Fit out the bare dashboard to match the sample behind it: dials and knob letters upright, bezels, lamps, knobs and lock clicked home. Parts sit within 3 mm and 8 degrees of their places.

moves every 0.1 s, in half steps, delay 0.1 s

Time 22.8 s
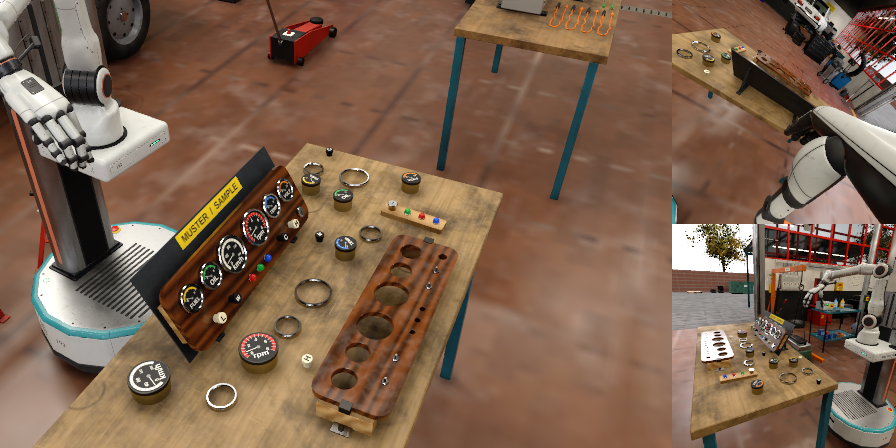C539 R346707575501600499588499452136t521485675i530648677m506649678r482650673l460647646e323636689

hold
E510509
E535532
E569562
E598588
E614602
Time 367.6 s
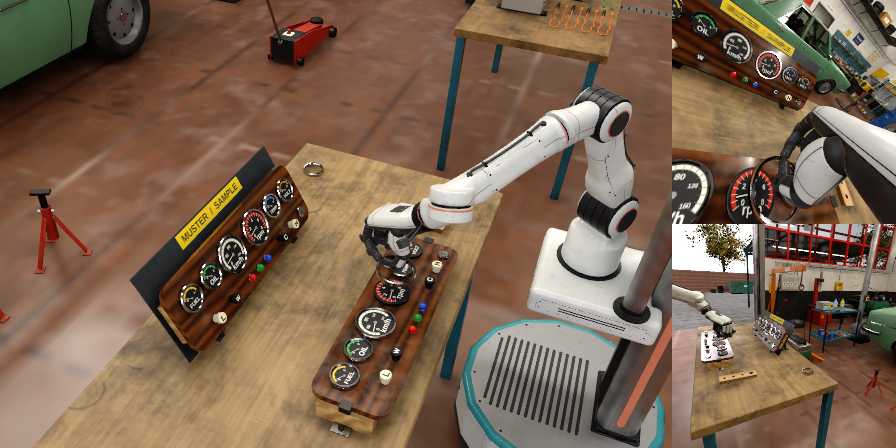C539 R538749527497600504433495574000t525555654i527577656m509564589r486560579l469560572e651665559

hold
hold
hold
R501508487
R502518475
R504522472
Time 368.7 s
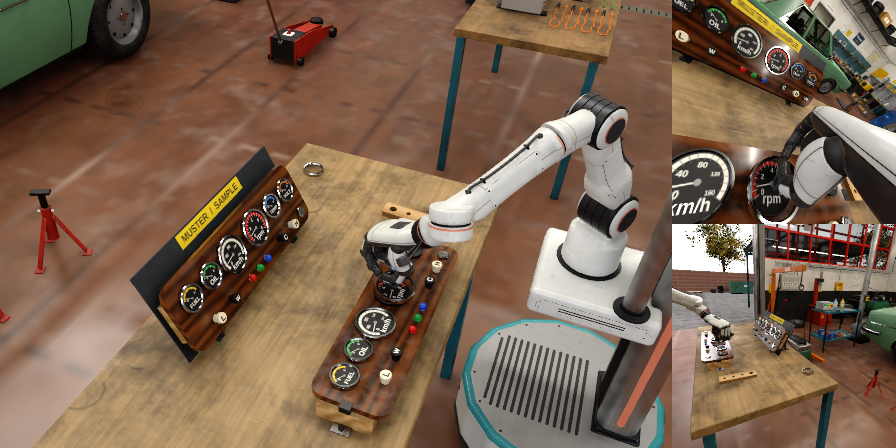C539 R538757521497600504433495574000t525555654i526577656m509564589r485561579l469560572e648668555

R496506509
R492500510
R496498507
hold
hold
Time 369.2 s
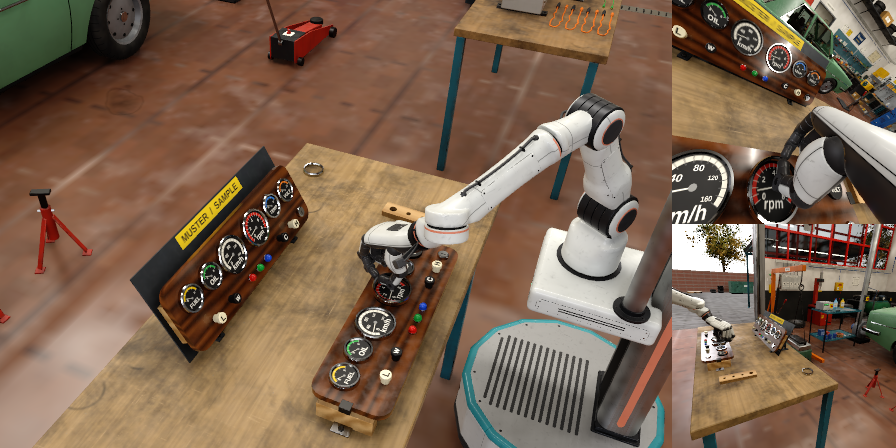C539 R537759523497600504433495574000t525555654i526576656m509564589r485561579l469560572e647668555

hold
hold
R501496504
hold
R501498504
hold
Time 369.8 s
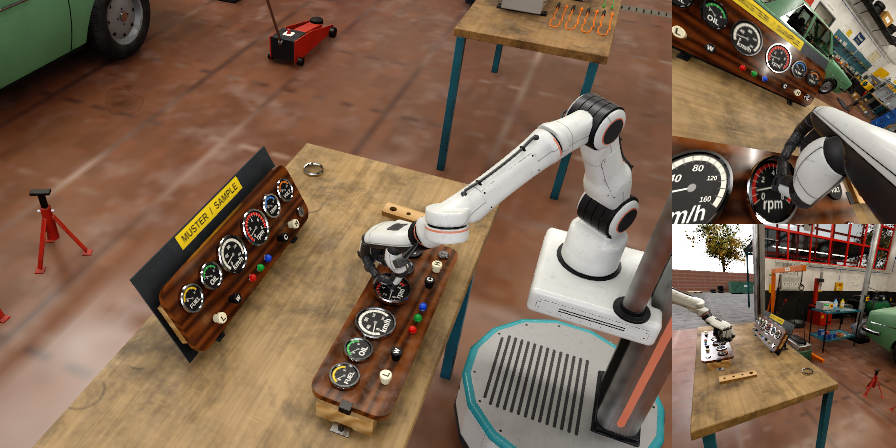C539 R537759523497600504433495574000t525555654i526576655m509564589r485561579l469560572e647668555

hold
hold
Rt500505498i501496497
R500496502t500501500i500499500
R500494502t500499500i500501500
R500494502t500499500i500502500
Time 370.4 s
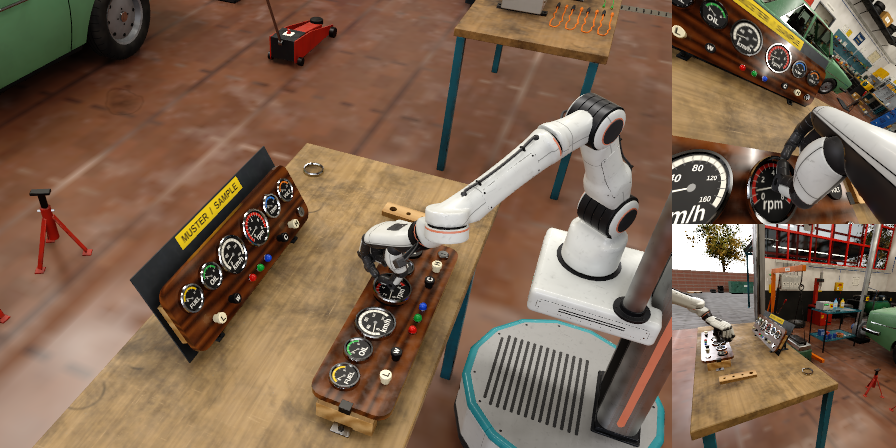C539 R537758523497600504433495574000t525554655i526576656m509564589r485561579l469560572e647668555

R500488502t500498499i500502499
R500482502t500498499i499504500m500500501r500500501l500500501
R504478499t500492500i499509501m500499507r501496504l500500504
R507478496t499486502i498514501m500499508r500497509l501497507
R510482491498500500500t499483500i498517501m499500508r500499506l502495506
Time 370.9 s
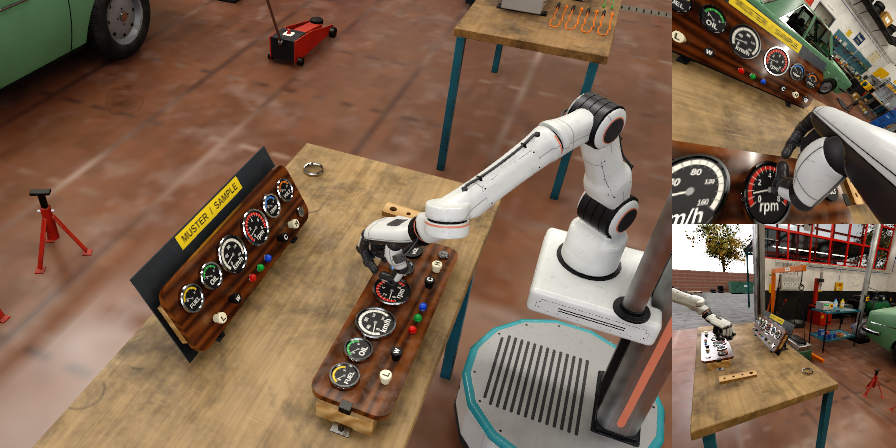C539 R537755523497600504433495574004t525548655i526584656m510563593r486558582l468560575e648667556

R513488485498500499500t497482507i497518507m499500508r500500504l501496505
R514492482t495485514i497518517m500499507r500500503l501498504
R514494482498500499500t497488516i498509514m500499506
R517494484t498493511m500499503r500500503l501500503
R517492484498500499500t498496505i500502503r500500503
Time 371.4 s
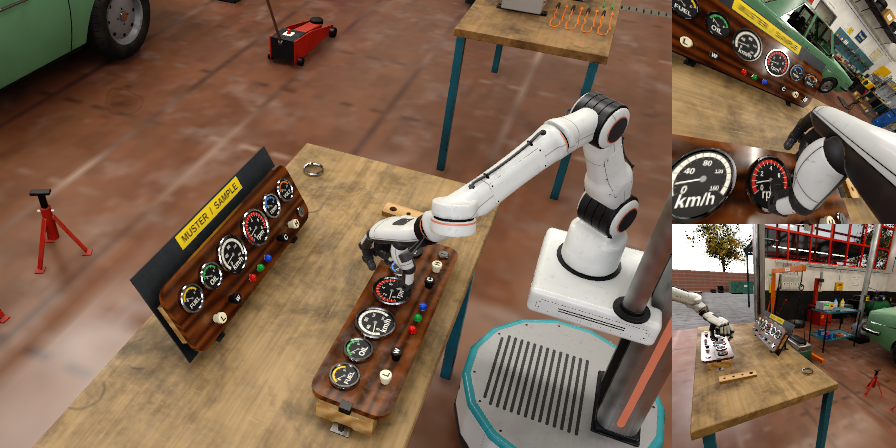C539 R540752518498600502433497574041t520523671i521609672m509562604r486557590l470555583e650667555

R514492482497500497500t500498501m500500501r500500503l500501502
R514494482t501500500r500500503
R511502487498500499500
R508508492498500499500t501503499
R504514499
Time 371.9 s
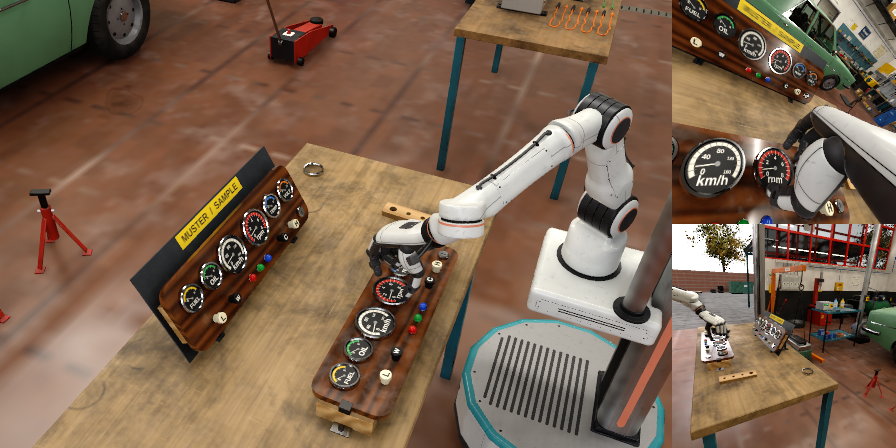C539 R543752514500600500433500574044t521521673i521611674m509562606r486557594l470556585e650667554

R500518502
R501512504t499500500
Rt501500500
hold
Rt500501499
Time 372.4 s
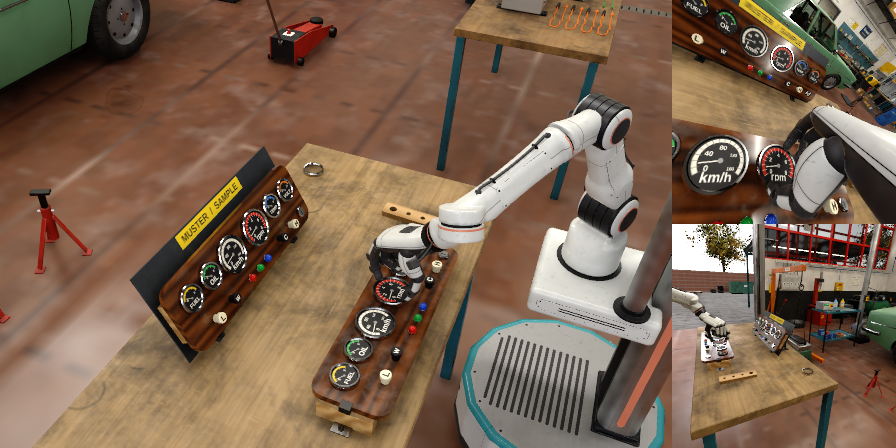C539 R543754514499600500433499574042t521523672i521611674m509562606r486557594l470556585e650667554

Rt499502499
Rt498504498
R502508501t499506498
R502516501t498506498
R501524504t500507497
R501532504t500507497
R501538506
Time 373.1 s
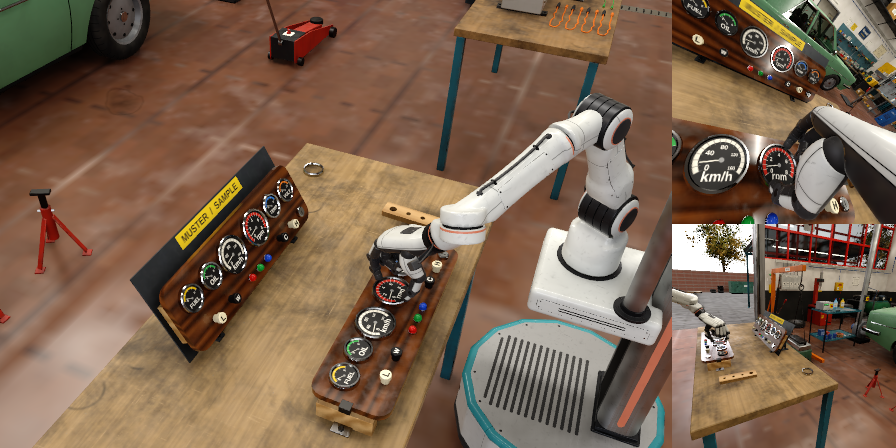C539 R544754513498600500433499574039t519527671i521613674m509562606r486557594l470556585e650667554

Rt502506497i501497501
hold
Rt503506498i502494501
Rt503506498i502494501
Rt503506498i501493501
Ri501492501
R497530507t504505501i501494505
R499514506t505500505i502495505
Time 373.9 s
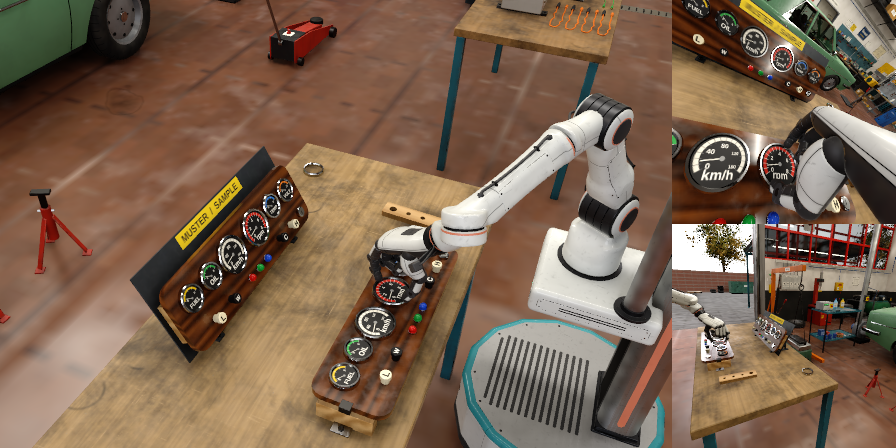C539 R544755513498600501433498574040t519527671i521614674m509562606r486557594l470556585e650667553

R499498506t503500506i502496505
R501484504t505498505i501499502
R501474504t504497503i501501501
R501478504t502495501i500503500
Rt497496500i499504499
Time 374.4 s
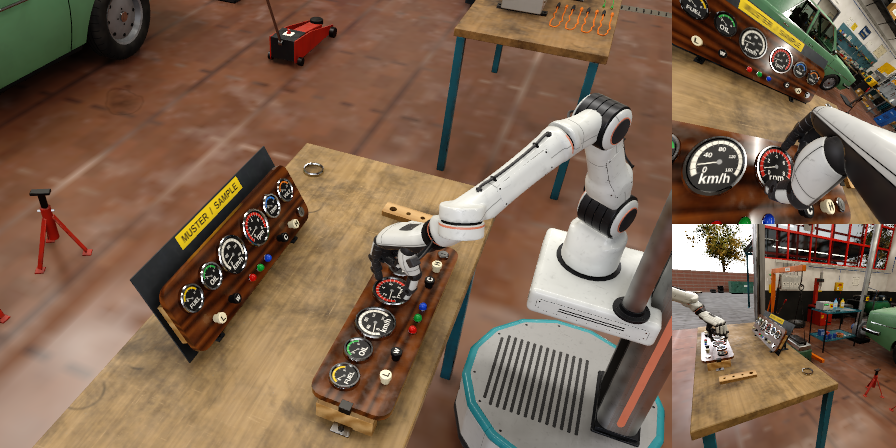C539 R543751514500600500433500574042t525523678i523610680m509562606r486557594l470556585e651667555

Rt496497499i499503498
R502498500t497498499
R501498504t499500498i499497494
R494498526500498500500t500506492i500491485
R484496555500494500500t501511483i502488480
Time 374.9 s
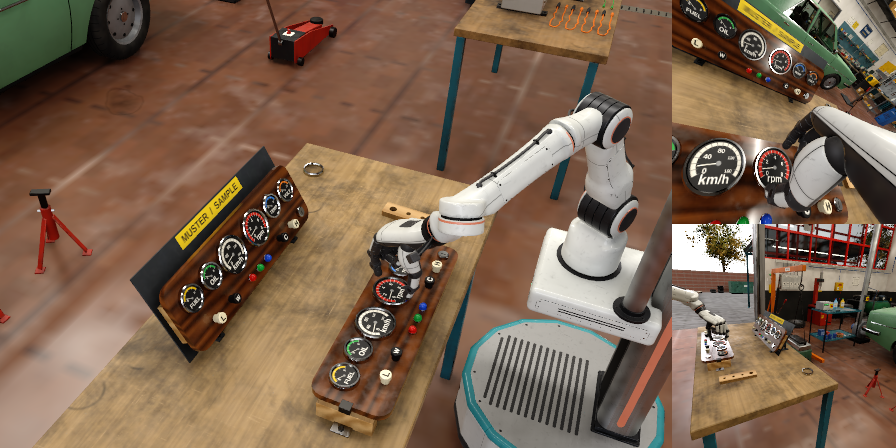C539 R543750515500600500432500574045t522520676i521610675m509562606r486557594l470556585e651666555

R475494580500492500500t501508484i503490485
R468494594500494500500t500502492i502491493
R468494600498494500500t501504493i501491499
R468494602500492500500t501510495i501488500
R468494602500492502500t502511495i501495500
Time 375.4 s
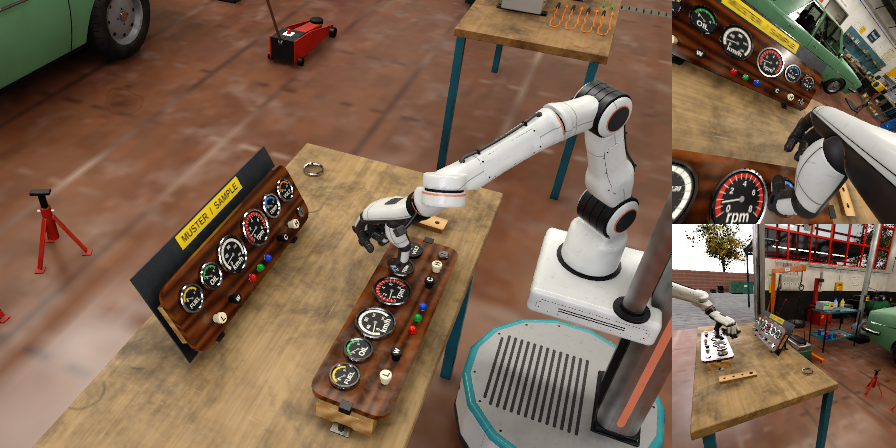C539 R535749538501600499428501569024t523532658i524593657m509562606r486557594l470556585e652663565

R468494602500492502500t501508498i501494499
R468494600500492502500t501506499
R468492602500494502500t500501500i500499499
R468492600500494502500t500502499i500495498m500500498r500500498l501500498
R468492600500492502500t500499500i500499500m500499500r499500500l501500500
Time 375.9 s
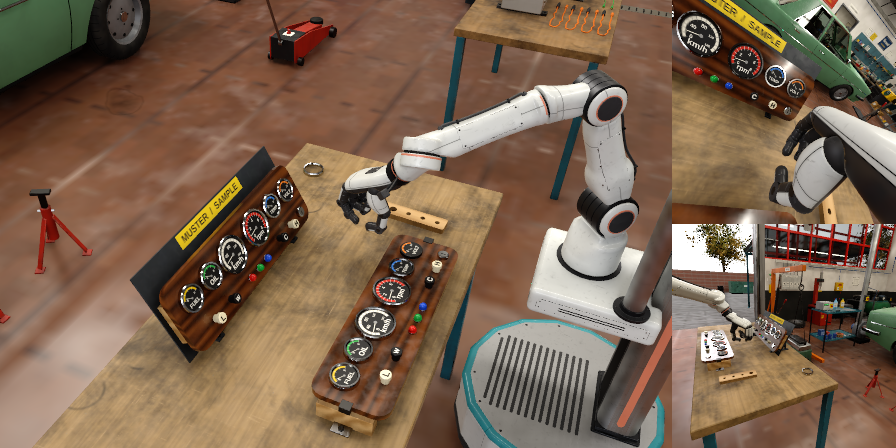C539 R525748566501600499422502563010t524543654i525586656m509562605r486557594l470556585e651662573

R468494602500492502500t500504500m500500501r499500500
R468494600501494504500t500504500i500498500m500500501r500500501l500500501
R468494600503494503500t501511496i501491496m500500496r500500496l500500497
R468494602502492501500t500500501i499500500m500501500r501500500l500499500
R468496600500492502500t500500501m500500501r500500501
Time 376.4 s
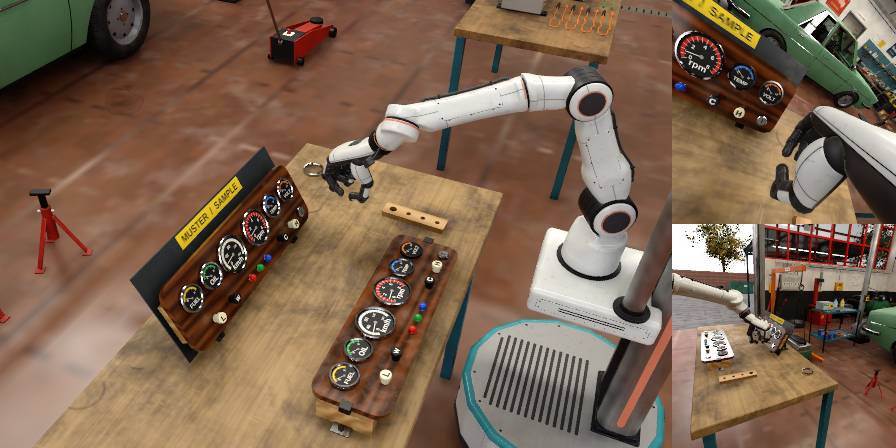C539 R515747593501600500418501557000t525550652i526580654m509561603r486557592l470556583e646665581

R466498602500492502500l500500502
R468502602500492502500i500502501
R468508600501494504500
R469516597501494504500l501500500
R469522597500492502500
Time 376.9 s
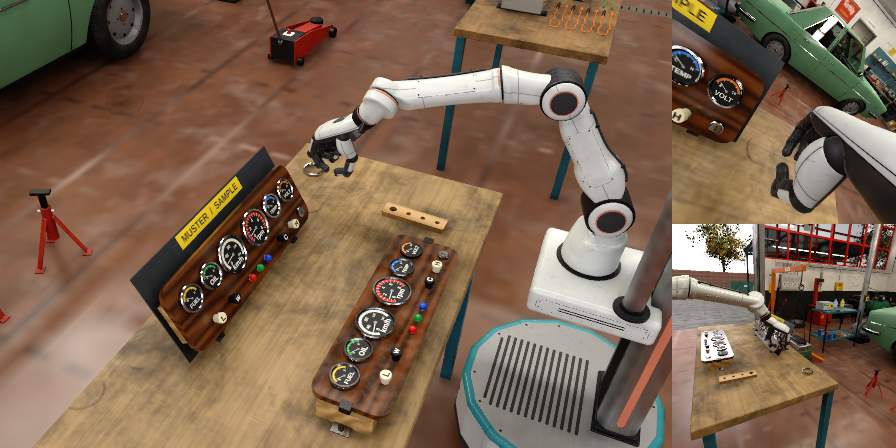C539 R505748621501600499414501550004t525548654i526585656m509562605r486557594l469555585e636671591

R467528598500492502500
R469532596500492502500
R469536596500494502500
R468538594501494504500
R469540589501492504500
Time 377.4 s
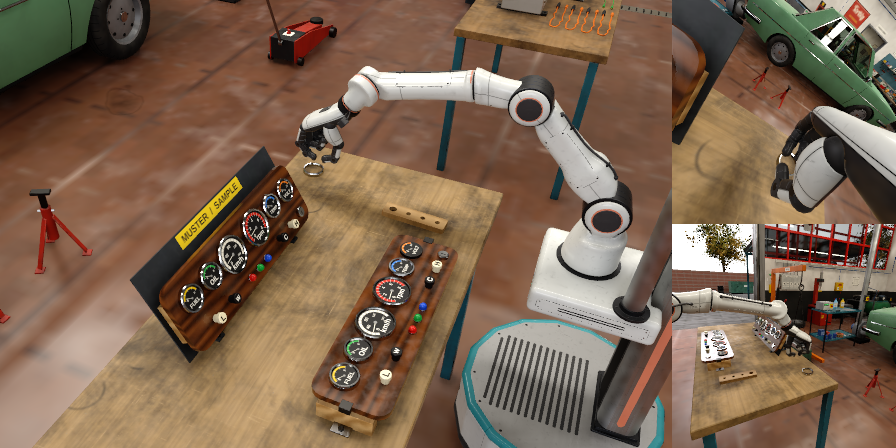C539 R496757648502600499410502544004t525548654i526585657m509562605r486557594l470555585e623685604

R471538587501492504500
R477530571
R485520549500496502500
R491508523
hold
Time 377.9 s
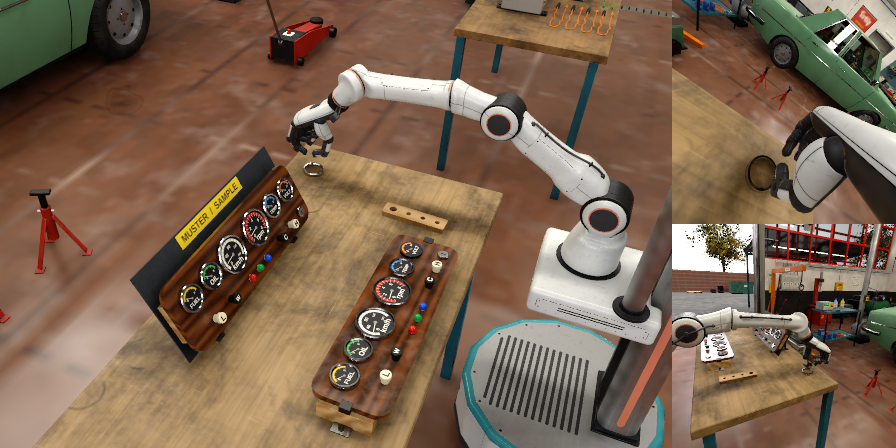C539 R490765666501600500407501538004t525548654i526585657m509562605r486557594l470555585e615701614

hold
hold
hold
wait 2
R501498498
hold
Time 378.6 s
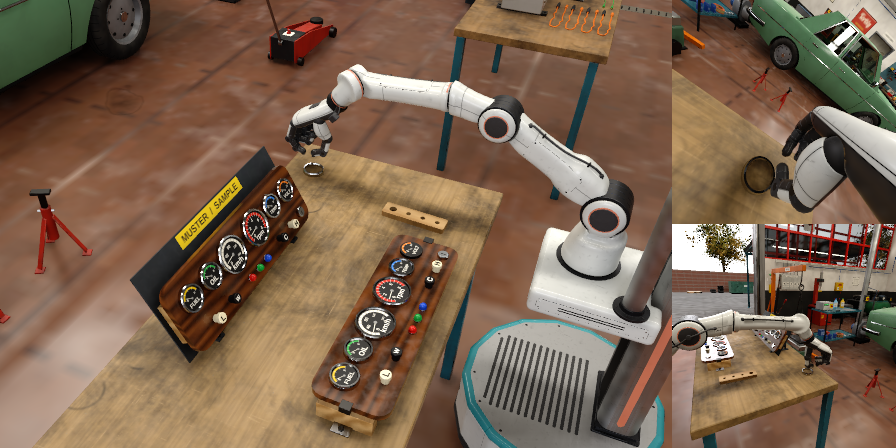C539 R489765666501600500408501538004t525548654i526585657m509562605r486557594l470555585e615701614

hold
hold
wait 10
R498512490500508502500
R494528481500514502500
R491538479500512500500
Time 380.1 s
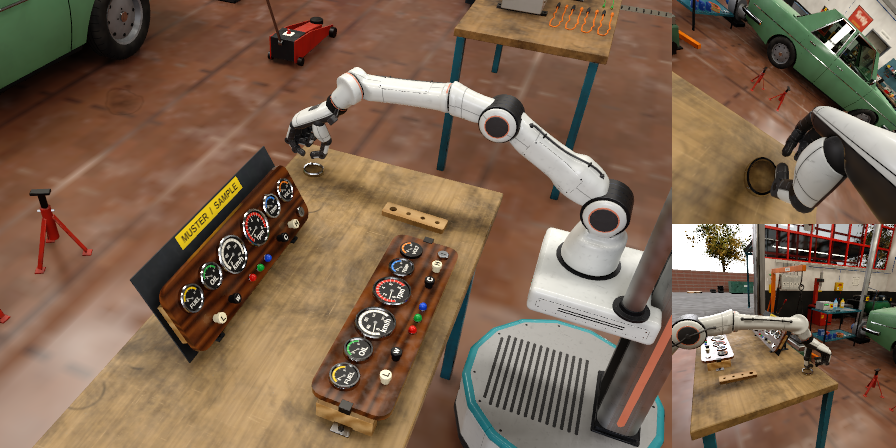C539 R488769664500600500410500543004t525548654i526585657m509562605r486557594l470555585e615700612

R494540485500508500500
R498534492
R501524498
R502510500
hold
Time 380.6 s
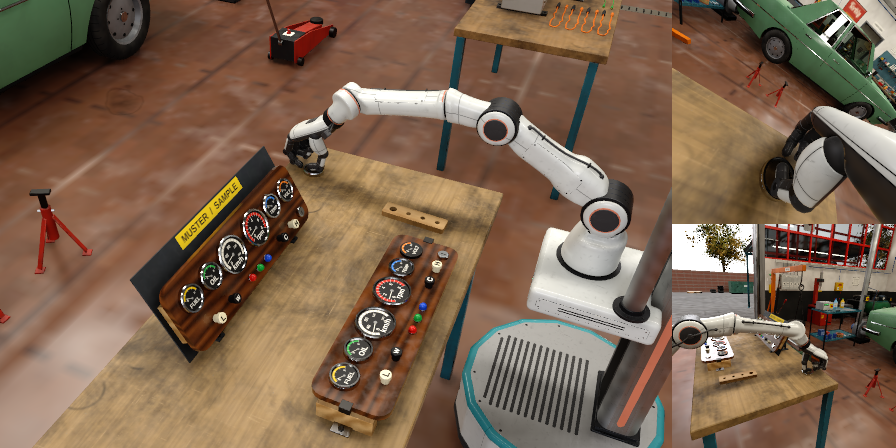C539 R487776662500600499411500546003t525549654i526585656m509562605r486557594l470555585e613702611

hold
Rt499499501i499501501
hold
R504506499i499502501
Rt500503500i500499501
Rt500505500i500496501
hold
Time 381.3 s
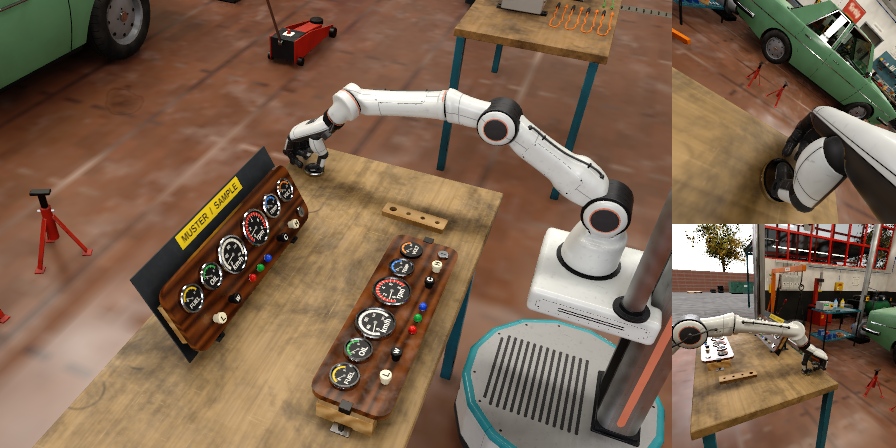C539 R487776662500600500411500546001t524550655i526583656m509561605r486557594l470555585e614701611

Rt500504500i500496501
Rt500503500i500496501
Rt500503500i500496501
Rt500499500i500501501
Rt500501498i500500499m500501500r500500499l500500499
Rt501503497i501498498m500500496r500500496l500500496
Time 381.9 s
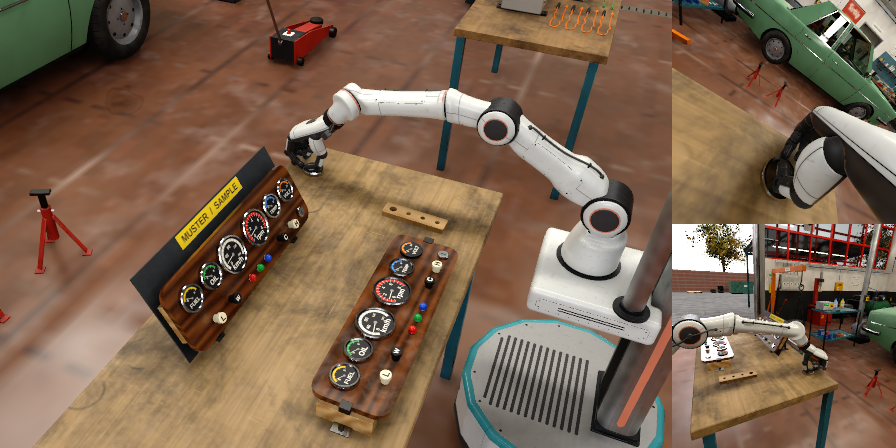C539 R487776662500600500411500546000t524554655i526579656m509561605r486557594l470555585e614701611

Rt501505497i501496498l501500496
Rm500500495r500500496l501501496
Rm500500495r500500496l501501496
Rt500503499r500500496
Rm500500496r500501496l501501497
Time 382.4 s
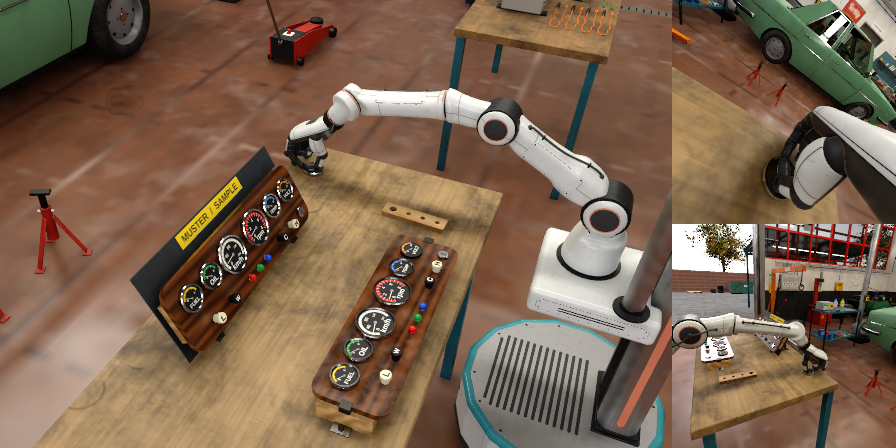C539 R487776662500600500411500546000t525555653i527578655m509562598r486557588l470556579e614701611

Rm500500496r500501496l500501497
R503500497t501504499m500500496r500501496l500501497
R506478492m500500496r500501496l500501497
R514452482m500501496l500501497
R529444456i500496499r499502498
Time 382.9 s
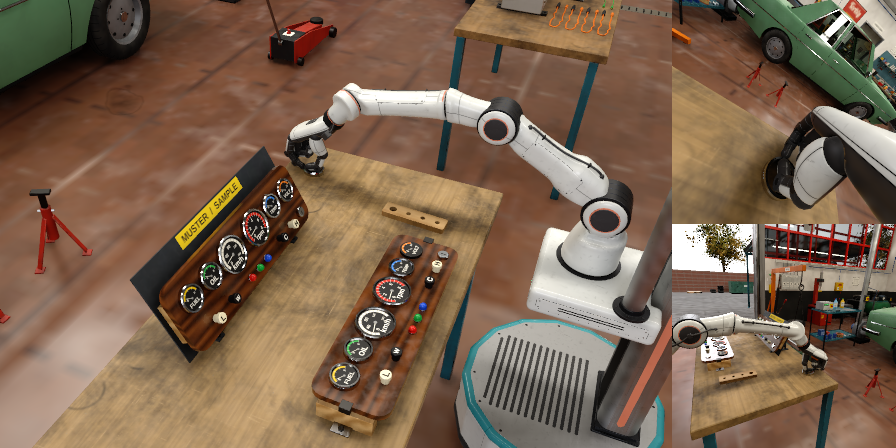C539 R488774661500600499411500546000t525555654i527578655m509562592r486558582l469558574e615698610

R543456430502500501500
R552468414502500501500m500501499r499502499l500501499
R555472411500500502500
R557474409500500502500
R558476404
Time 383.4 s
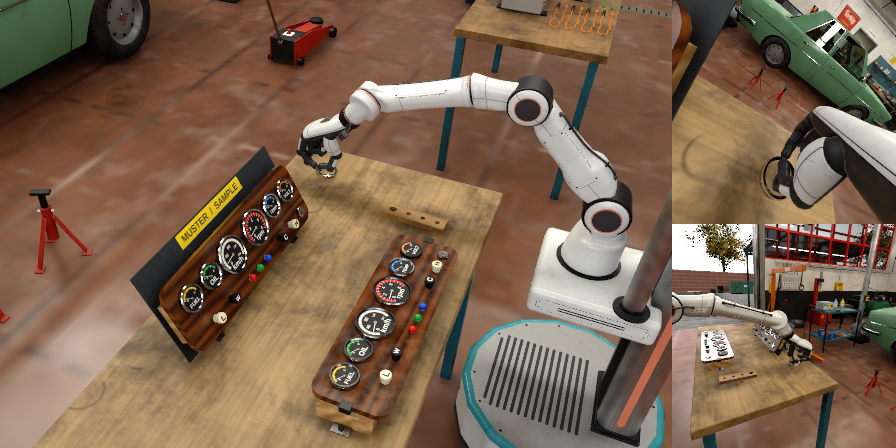C539 R500763641497600501412496547000t525555654i526578656m509564589r485560580l469559572e632675597

R558474406500500500500
R557476409
R557476409502498500500
R556476407
R557476409500500498500
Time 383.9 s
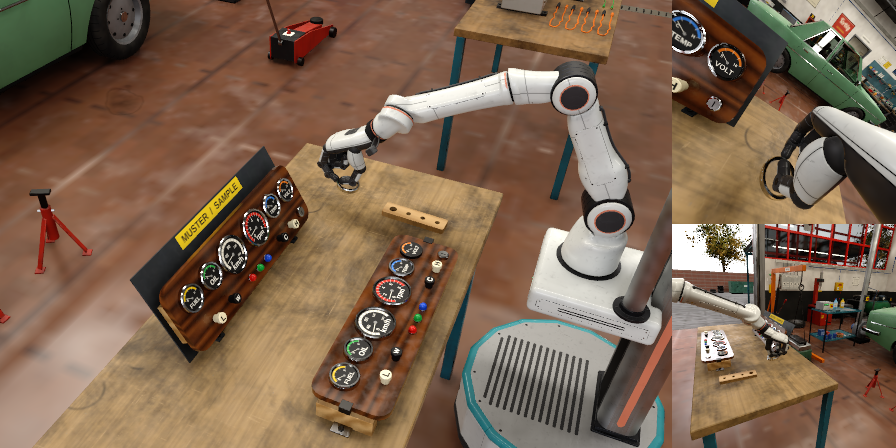C539 R516757615494600503412493546000t525555654i526578656m509564589r485560580l469560572e650663586

R556476407500500500500t500505498i501495498r500501499
R556478407
R556480407500500500500
R558484406
R558486406500500500500
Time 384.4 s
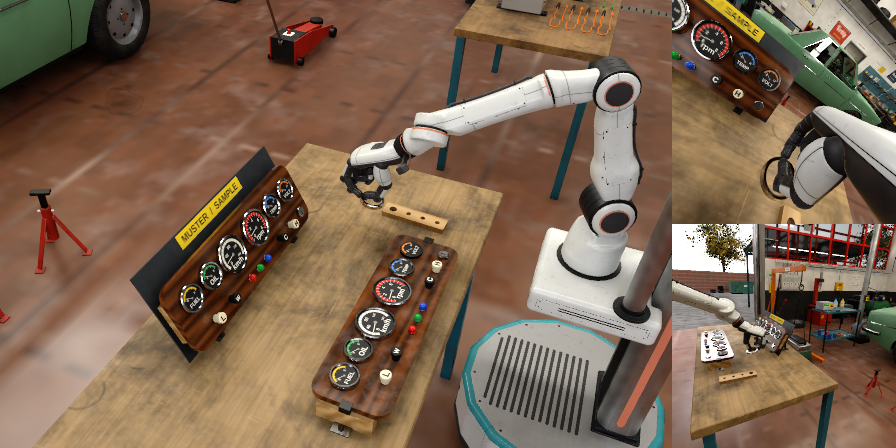C539 R531751590491600504412490546000t524555654i526578656m509564589r486561579l469560572e668657580

R556490407
R556492407500500500500
R556496407
R555502409500498500500
R541516431
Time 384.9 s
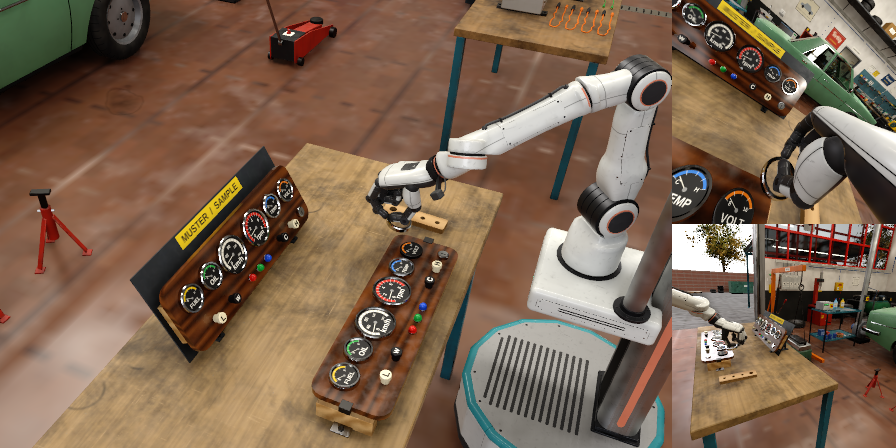C539 R547750564489599506412487546000t524555654i526578656m509564589r486561579l469560572e679656579

R524528460
R510524483
hold
hold
R500498502
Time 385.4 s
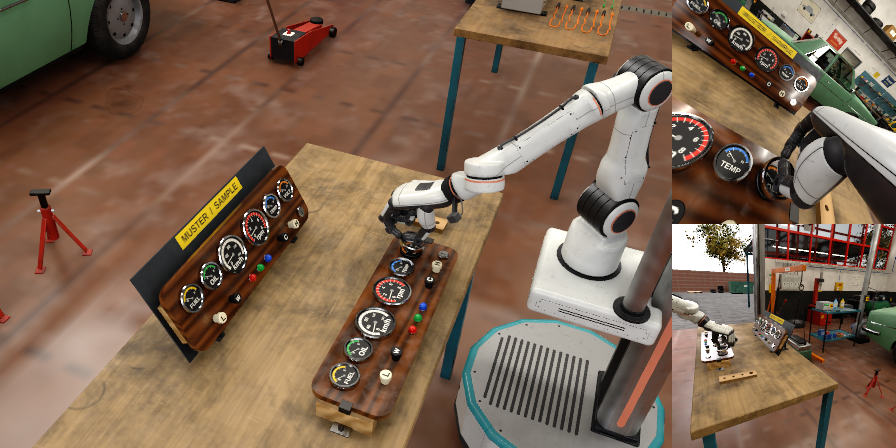C539 R552754556489599506412488546000t524555654i526578656m509564589r486561579l469560572e679656578

hold
hold
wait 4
R501498504
hold
hold
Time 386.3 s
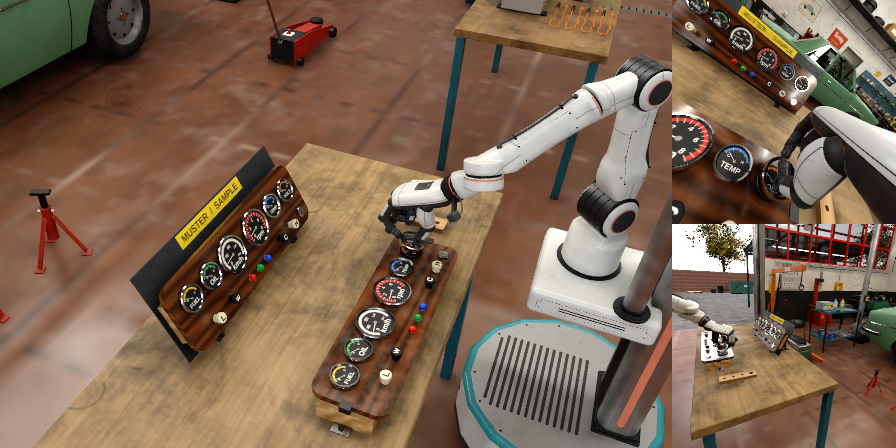C539 R551754556490599505412488546000t524555654i526578656m509564589r486561579l469560572e679656578

hold
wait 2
R504510501
R508518500
R506520501
R502514501
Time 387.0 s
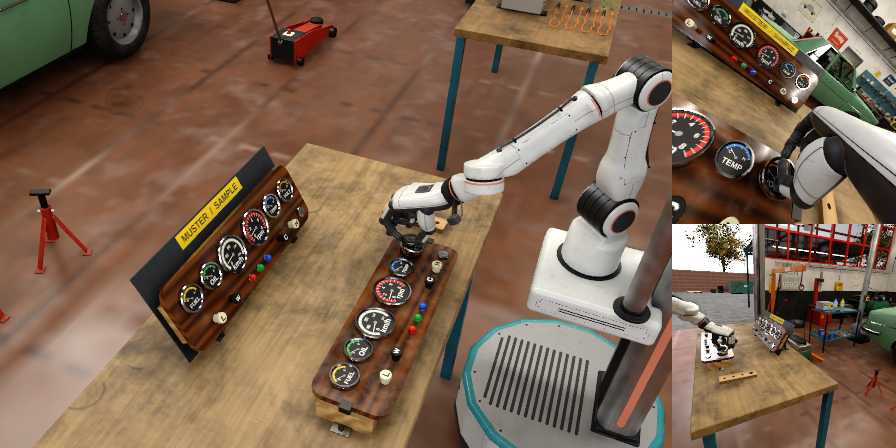C539 R552757556489599506412488546000t524555654i526578656m509564589r486561579l469560572e678656578

R497508505
R495500505
R497498503
hold
hold
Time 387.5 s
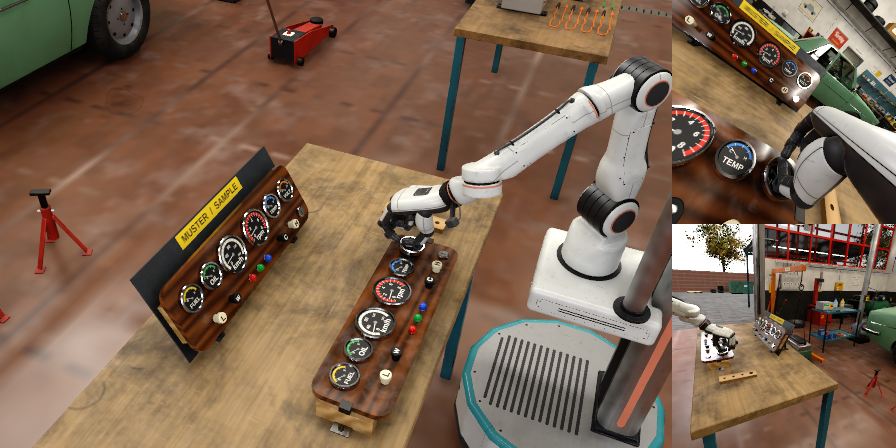C539 R551759556490599505412488546000t524555654i526577656m509564589r486561579l469560572e677656577

R501498504
hold
hold
Rt501504499
R500496502t500501500i500499500
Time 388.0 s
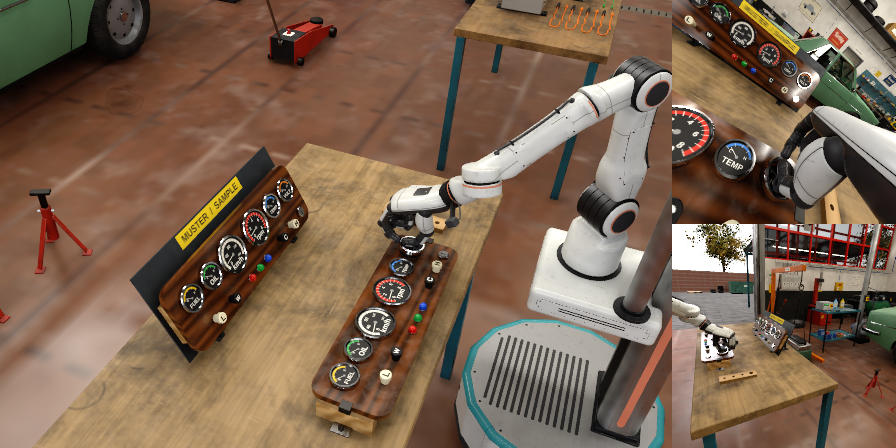C539 R551759557489599506412488546000t524555654i526577656m509564589r486561579l469560572e677656577

R504488499t500499500i500501500
R508482498498500499500t500499499i500502500
R515484494497502495500t500499499i500502500
R522490491495502489500t500497500i499504500m500499502r500499502l500499502
R525494486493500487500t500491500i498510500m500499508
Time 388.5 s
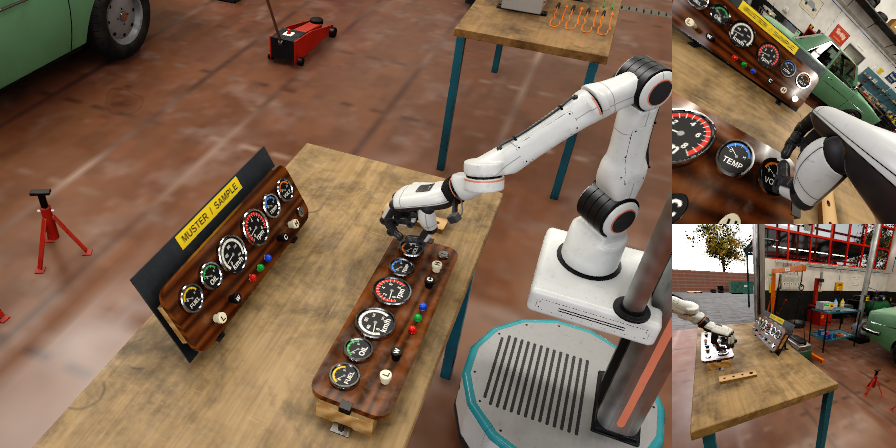C539 R554756555494600504412493547000t524553654i526580656m509563590r486561580l468559572e679656578

R524498486493500489500t500485502i498515500m500499508r500497508l501497507
R517504492496500491500t500486501i498514501m500500509r500498505l502496506
R508512498t500491500m499500508r500496506l501498507
R502518501m499500507r500498505l501499505
R500518502498500499500i500501500r500498504l500501504
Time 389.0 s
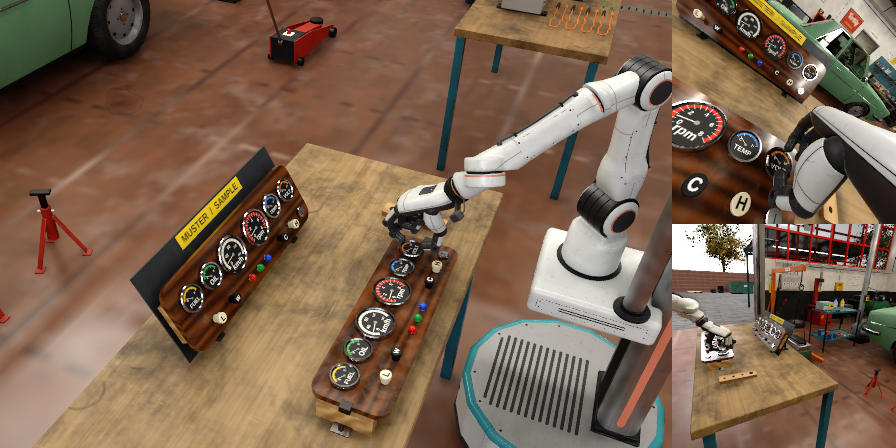C539 R558758553500600500412500547021t524537655i524596657m509562603r486556589l469555581e679656578

R500510502m500500502r500500503l501500503
Rr500501502
R502506501i500501501r500501502
Rr500501502
Rt500501500
Ri500502501
R502508501i499502501
R502514501
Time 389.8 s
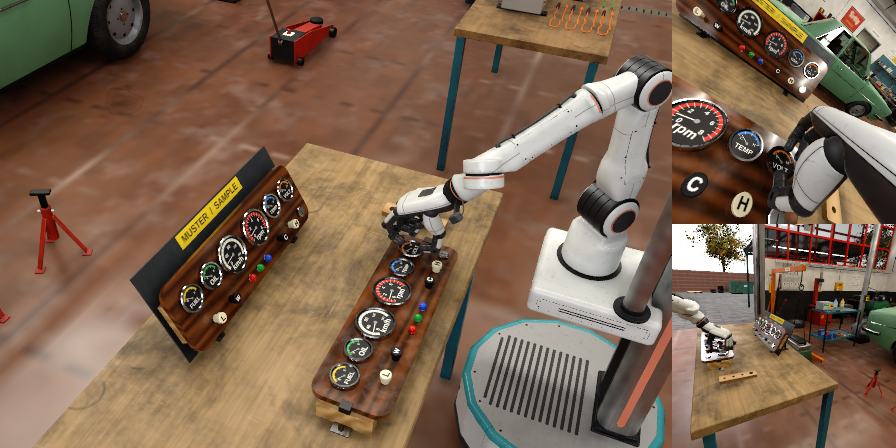C539 R558759553500600499412500547022t524536654i524596655m509562605r486557594l470555584e678656578

R500522502i499502502
R500530502t500501501
R502534501i499502503
R502534501i499503504
Ri499503503
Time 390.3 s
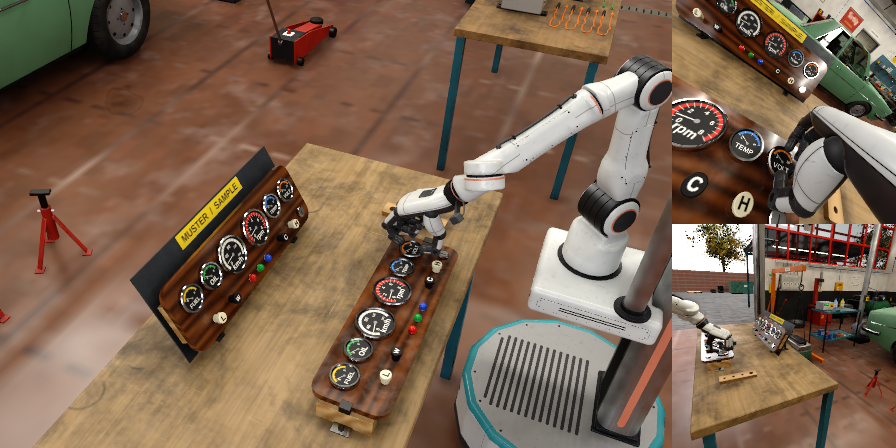C539 R558759553499600499412499547022t523535653i524596654m509562605r486557594l470555584e678656578

Rt501503501i500500502m500500499r500500499l500500499
Rt501506500i500497500m500500495r500500496l501500496
Ri500496500
Rt501508500i500495500m500500495r500500496l501501496
R502530501m500500497r500500497
R501512504t502506501i500498502m500500499r500500499l501500499
R501494504t501501502i499502503m500500504r500500503l500500502
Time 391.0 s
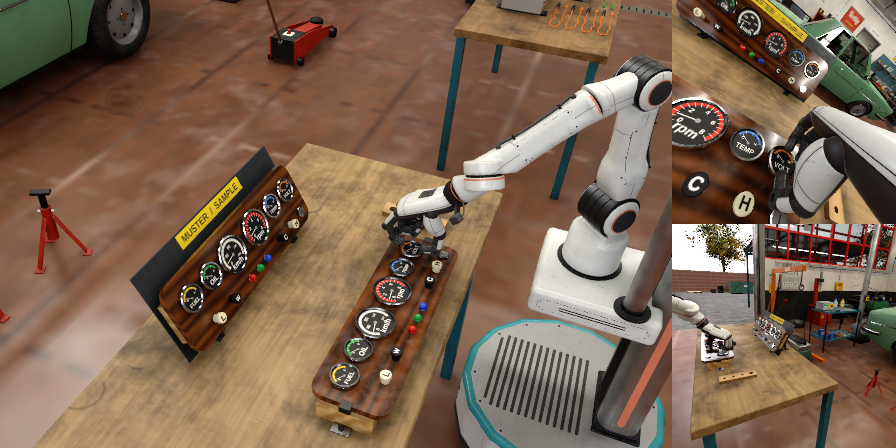C539 R558760552499600499412500547020t522536652i525594653m509562599r486557588l470556579e678656578

R499478504502500500500t501497502i499506503m500500507r499501505l500499505
R500468502t500494501i499507502m500499505l499500504
R502476501m500500503r500500503l500500503
hold
Rr500500501
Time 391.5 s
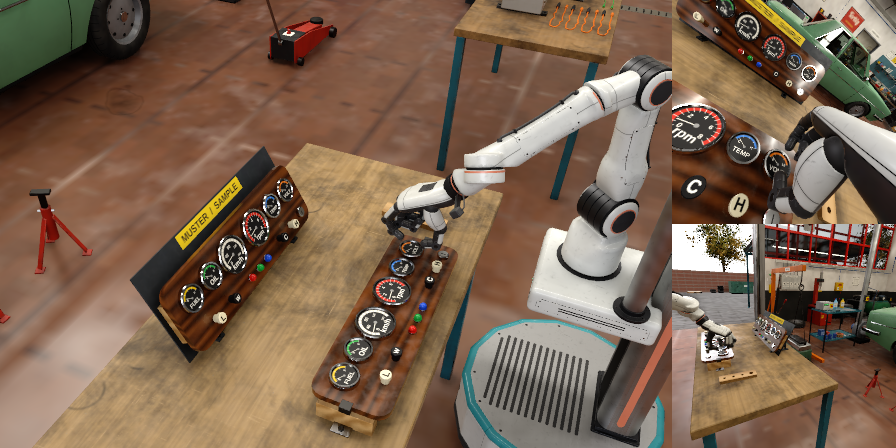C539 R558755553500600500411500546025t524534654i524600657m509562605r486557593l469556584e680656578

hold
R500494502t500499500i500501500
R502476500t497494509i498506509
R501452498t497493511i499504508
R504428489500498500500t495495509i498505508
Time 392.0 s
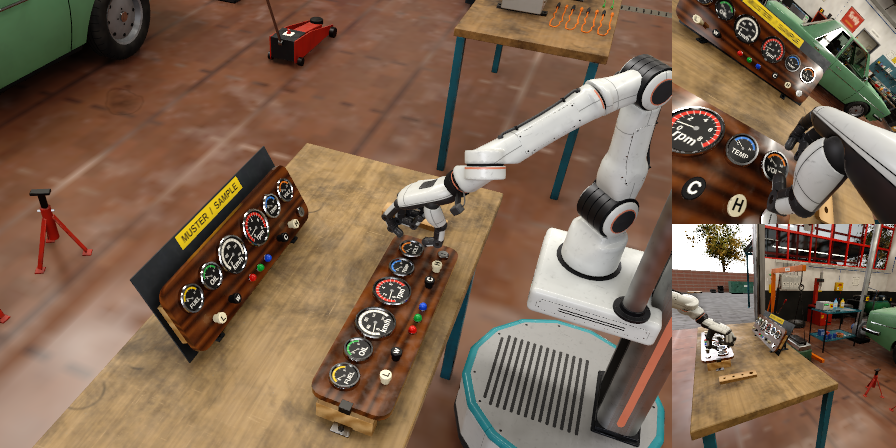C539 R558750552500600500412500547034t521528662i522605664m509562605r486557594l470556585e681655579

R505416478500496500500t499498503
R508412463500494500500
R510418455500492498500t501500499
R509422451500492498500t501499500
R508428455500492498500
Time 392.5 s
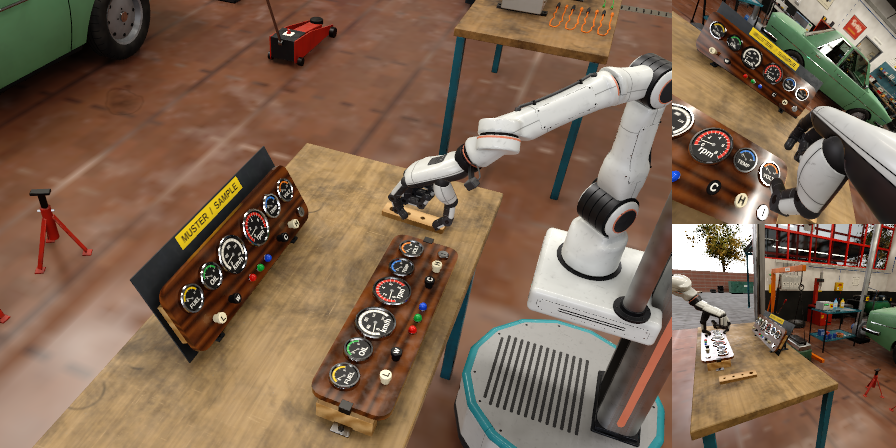C539 R560727542500600500409500542037t521526665i521607667m509562605r486557594l470556585e684655580

R508442463
R507458476500496500500
R504478489
R501494498
hold
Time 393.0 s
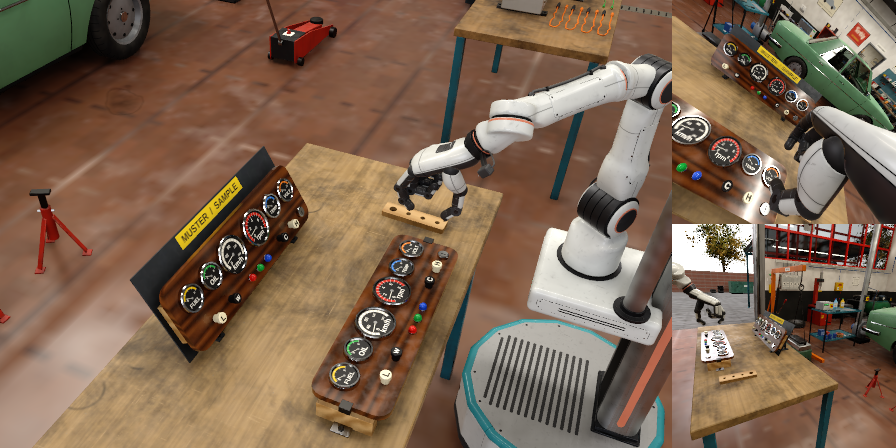C539 R561717536500600500408500539038t521525665i521607667m509562605r486557594l470556585e683655580

hold
hold
hold
hold
hold
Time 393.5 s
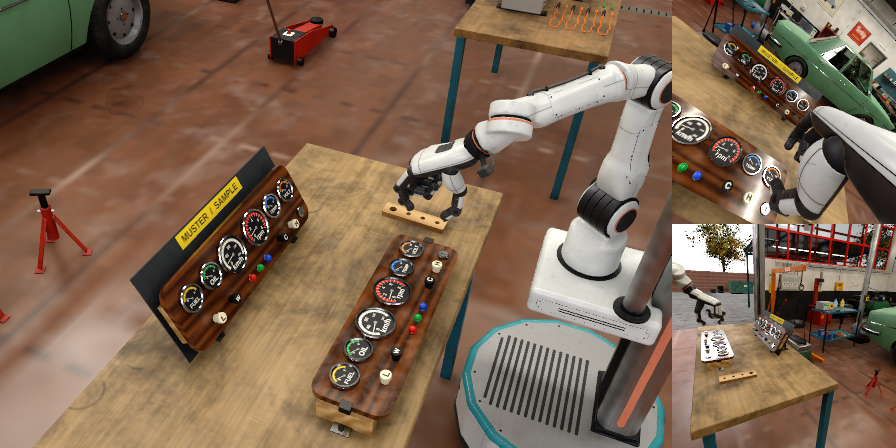C539 R561718536500600500408500539038t521525665i521607667m509562605r486557594l470556585e683655580

hold
hold
hold
